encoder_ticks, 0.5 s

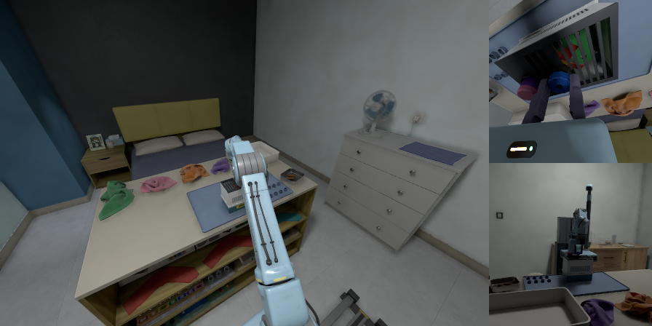R joints 16 51 -5 56 -21 86 -34, 687 -206 197, 0 0 -100, 20 98 0, 31. Torso joints 516. Base. Camera 17 139 728, 74 -44 -50, -51 -86 0
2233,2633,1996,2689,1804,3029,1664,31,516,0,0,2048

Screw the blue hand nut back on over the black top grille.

2182,2685,1835,2608,1917,3096,2277,1,516,0,0,2048
